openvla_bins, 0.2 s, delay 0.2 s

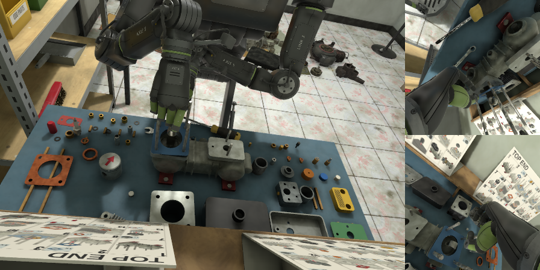R -63 -31 601, -18 63 76, -1 77 -64, 16, tips 17 25 106, 17 69 108, 6 43 74, -10 40 66, -21 39 59. L -78 -56 762, -26 69 -67, 19 -64 -74, 1, tips 15 -35 125, 16 -59 126, 7 -43 74, -10 -40 66, -21 -39 60. Base. Camera 662, 18 -65 -74

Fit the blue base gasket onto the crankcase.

128 128 128 128 128 128 42 128 128 128 128 128 128 128 128 128 128 128 128 128 128 128 131 129 114 128 128 128 3 128 128 128 128 128 128 128 128 128 128 128 128 128 128 128 128 128 128
